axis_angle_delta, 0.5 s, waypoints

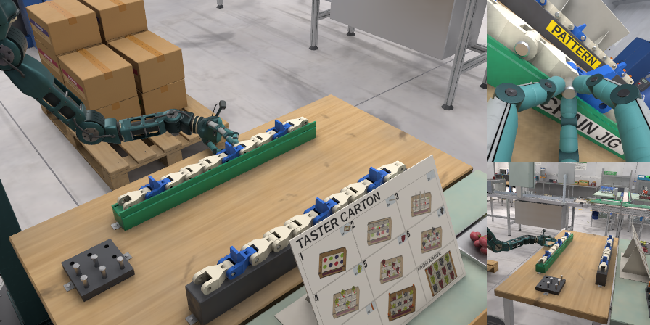R 549 -410 58, 0 -100 6, -98 1 18, 11, tips 0 -13 152, 12 7 153, -12 7 152. Base. Camera -152 -1472 921, 46 66 -59, 80 -60 -4

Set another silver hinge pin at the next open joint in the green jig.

position: -0.1 -0.1 0.1; gripper: 2.0; thumb: 0.0 -0.6 0.0; index: 0.4 0.3 0.0; middle: -0.5 0.3 0.0
base: 0.0 0.0 0.0
